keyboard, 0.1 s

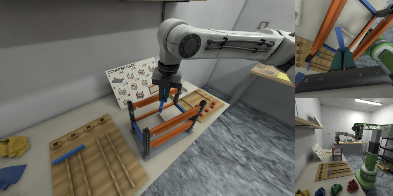R 68 288 310, -1 100 -3, 96 0 -29, 11. Base. Head -37 43. Camera 593, 0 68 73, 100 0 0

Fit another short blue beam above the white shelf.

> d20 r2 w12 q6 x11
